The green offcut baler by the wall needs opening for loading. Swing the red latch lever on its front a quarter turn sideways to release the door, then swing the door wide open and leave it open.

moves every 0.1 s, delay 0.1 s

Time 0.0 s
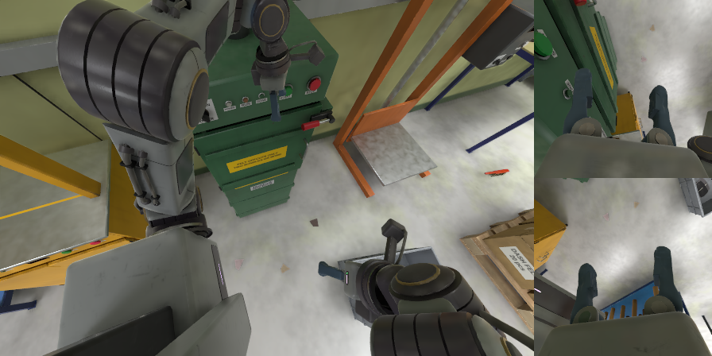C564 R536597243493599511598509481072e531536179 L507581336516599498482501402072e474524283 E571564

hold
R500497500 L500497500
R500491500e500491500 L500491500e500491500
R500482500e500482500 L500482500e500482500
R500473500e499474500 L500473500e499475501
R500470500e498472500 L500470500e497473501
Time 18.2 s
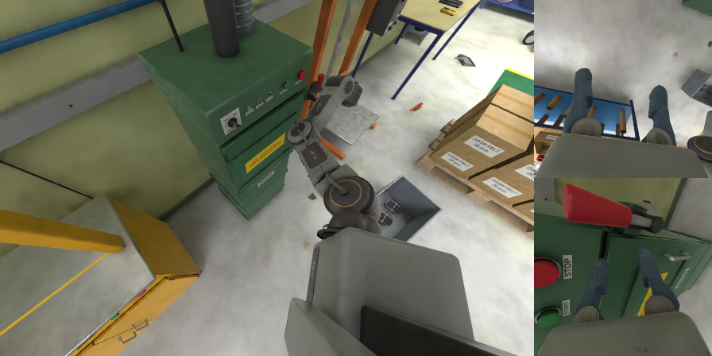C563 R551631413460556573576565492034e528608337 L434581150487599511571501571072e492525175 E425563

R495557478505497479500
R493560482505497480500
R492562486504498480500
R491563488503498480500
R489562492503498479500
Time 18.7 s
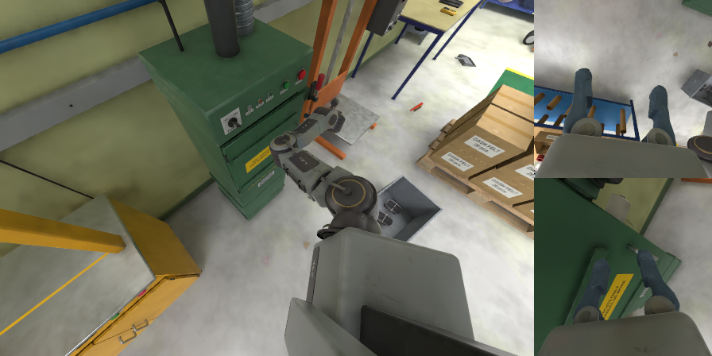C563 R549655405473559576591540501034e513613329 L434581150487599511571501571072e492525175 E425563

R488560497503497478500
R489555502502497478500e496504495
R491549508502497478500e503510496
R494540514502498481500
R496533520501499486500
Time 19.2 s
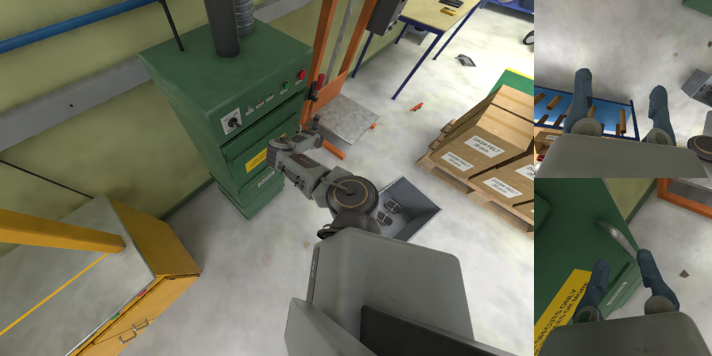C563 R545679406488563577599510507034e510613327 L434581150487599511571501571072e492525175 E425563

R498527523500500491500
R498522523500500496500
R499516519
R499511513
R500506507
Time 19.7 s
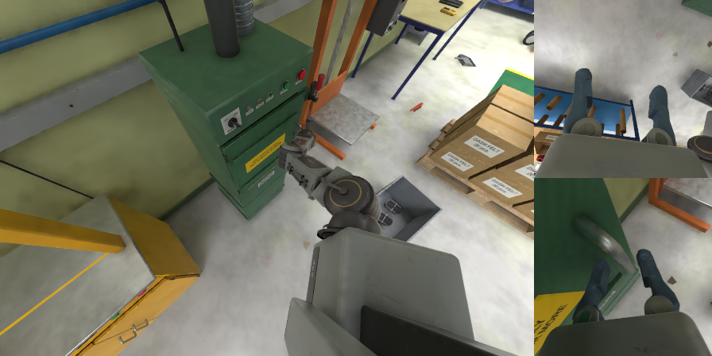C563 R543690415494563578600500508034e519620328 L434581150488599511571501571072e491525175 E425563

hold
R500501501
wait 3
R500500500500500500466
hold
hold
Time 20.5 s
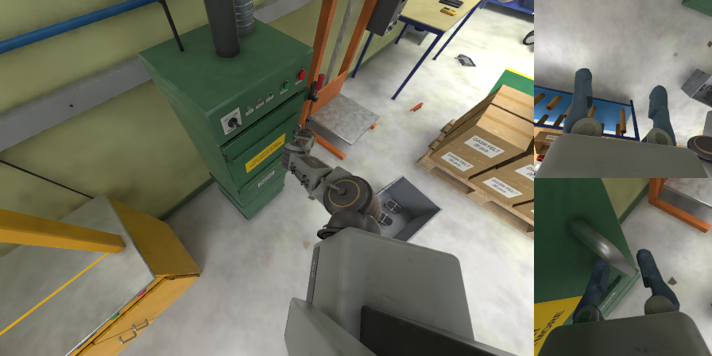C563 R543691416494563578600500507034e523621329 L434581150487599511571501571072e491525175 E425563

hold
hold
hold
hold
hold
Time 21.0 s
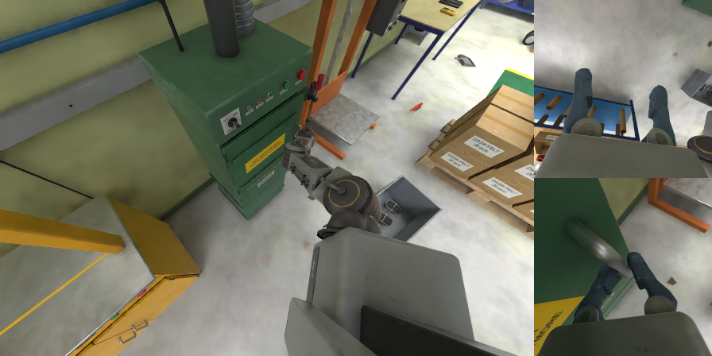C563 R544691416494563578600500507012e523621329 L434581150488599511571501571072e491525175 E425563

hold
hold
hold
hold
R504500494500502500500
R509500488500504500500
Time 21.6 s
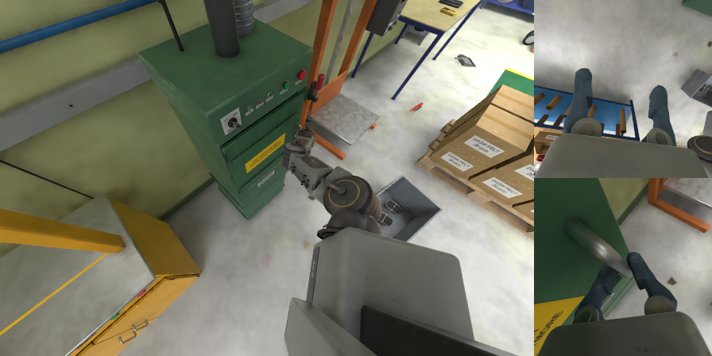C563 R544691416495563578600500507011e523621329 L434581150488599511571501571072e491525175 E425563

R517500478500507500500
R523500468500510500500
R527500460500512500500
R529500455500514500500
R530500448500516499500
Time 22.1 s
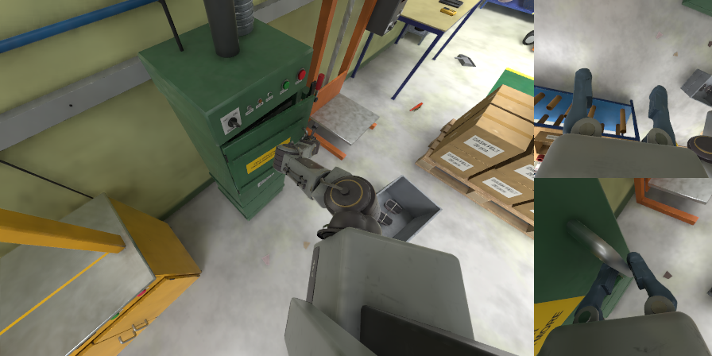C563 R553691404504563578600501494011e516620326 L434581150487599511571501571072e491525175 E425563

R530500442499517499500e480489494
R527500439499518499500
R524500437499518499500
R521500436499518499500
R518500434499518499500
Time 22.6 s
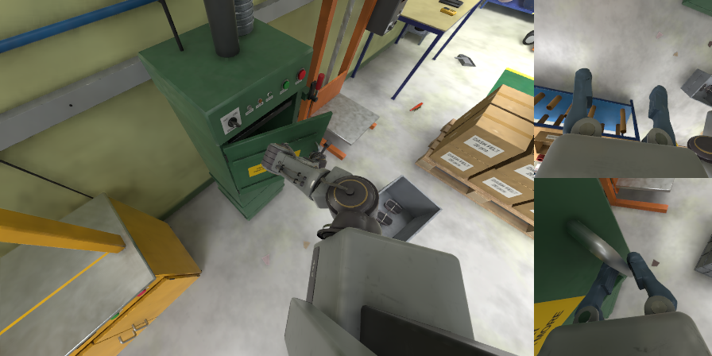C563 R565691378524562574595501468011e507616324 L434581150487599511571501571072e491525175 E425563

R514500433499518499500
R511500433499518499500
R507500432499518499500
R503500432499517499500e491506487
R499500431499517499500
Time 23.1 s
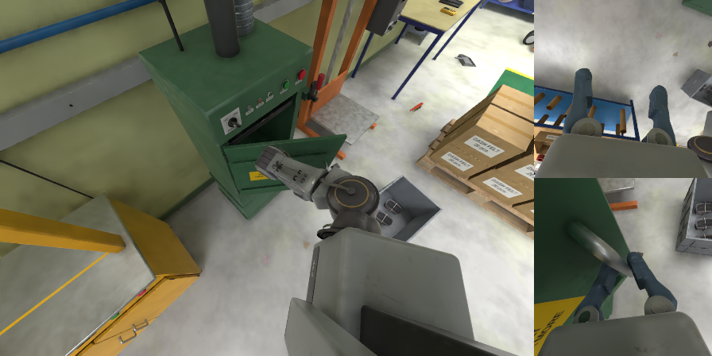C563 R570691348543563565583501444011e503616320 L434581150487599511571501571072e491525175 E425563

R496500432499517499500
R492500432499518499500
R488501432499518500500
R484501432499518500500
R481501433498518500500
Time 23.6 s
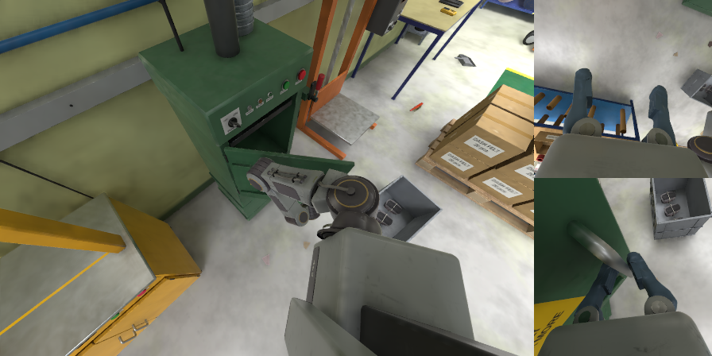C563 R567691319559562551565501424011e497618311 L434581150487599511571501571072e491525175 E425563

R477501434498518500500e486495482
R474501435499518500500e488495484
R470501437499517500500e489494485
R467501438499518500500
R463501440499517500500
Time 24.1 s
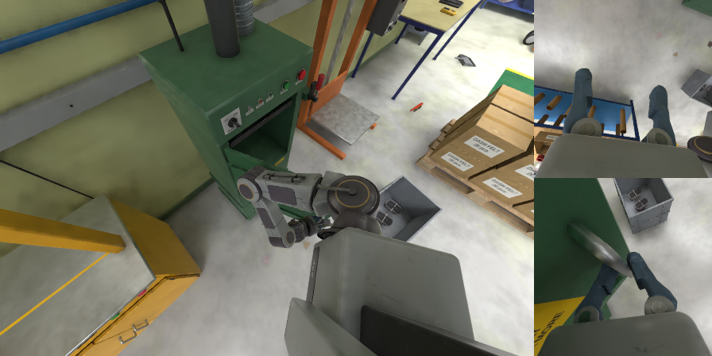C563 R556691290571562533542501409011e491617303 L434581150487599511571501571072e491525175 E425563

R460501442499518501500
R457501445499518501500
R454501447499518501500
R451501449499518501500
R448501452499518501500e494497486
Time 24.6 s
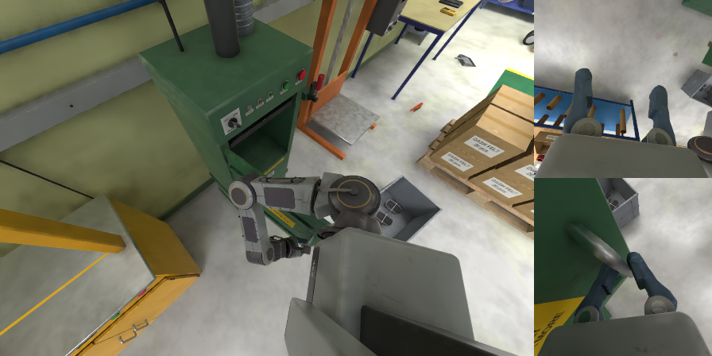C563 R538691266577562513516501401011e486613296 L434581150487599511571501571072e491525175 E425563

R448501457499517501500
R450501462499515501500
R456501469499513501500
R462501475499511501500
R471501482499509501500
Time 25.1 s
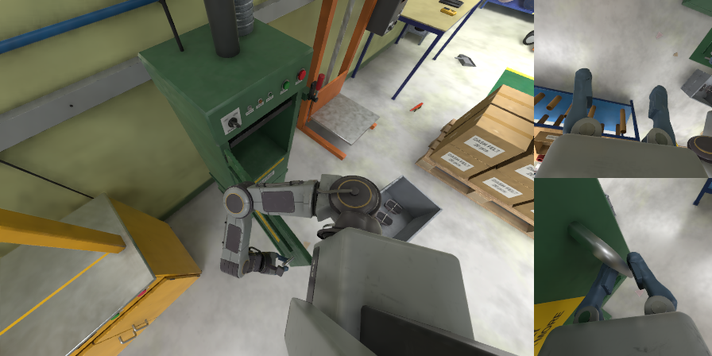C563 R517690250578562494492501400011e483611289 L434581150487599511571501571072e492525175 E425563

R479501487499506501500
R488501492
hold
hold
hold
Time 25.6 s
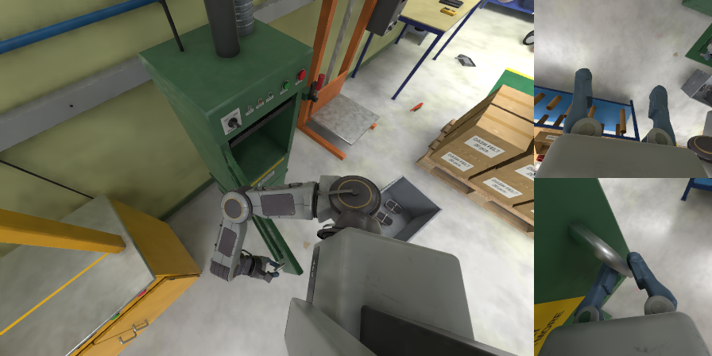C563 R510690246577563488485501401011e483610285 L434581150487599511571501571072e492525175 E425563

R500501499499500500531
R499501500
R495497501
R488491501500501500500
R477482501500503501500
R468475500500506501500
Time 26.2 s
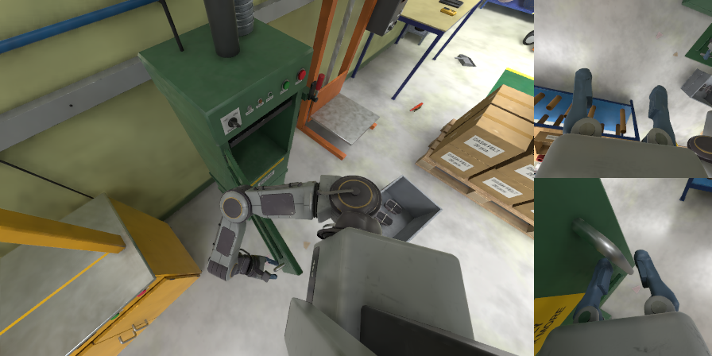C563 R507689246577563488484500401032e482609285 L434581150487599511571501571072e491525175 E425563

R461470497500511500500
R458470495500516499500
R464474493500517499500
R473481493500514500500
R485490495500509500500
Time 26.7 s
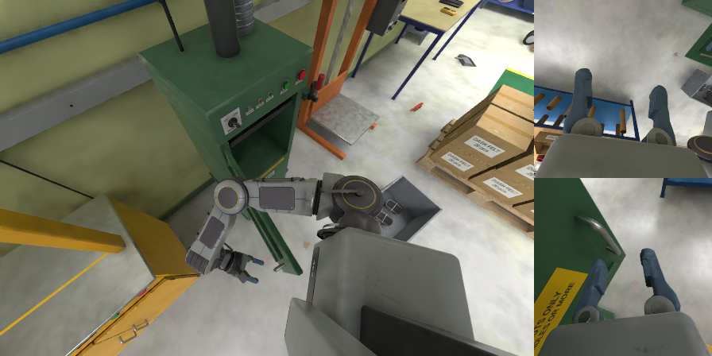C563 R491677244573563474466500406042e480601288 L434581150487599511571501571072e492525175 E425563

hold
R498499499
hold
hold
hold
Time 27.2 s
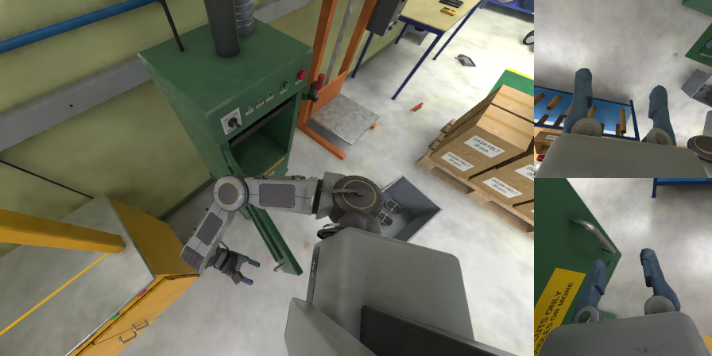C563 R489675243571563470461500408042e480600289 L434581150487599511571501571072e491525175 E425563

hold
hold
hold
hold
hold
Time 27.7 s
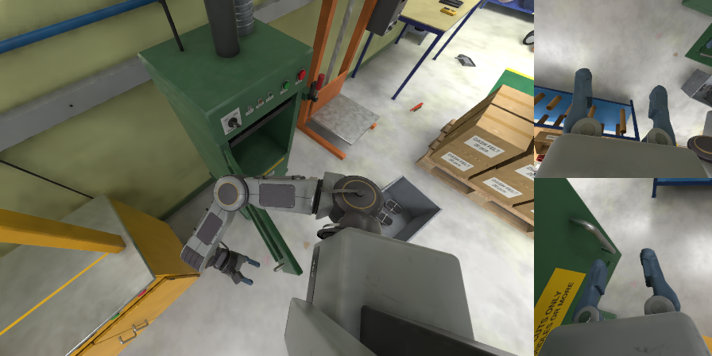C563 R489675243571563470461500408042e480600289 L434581150487599511571501571072e491525175 E425563

done
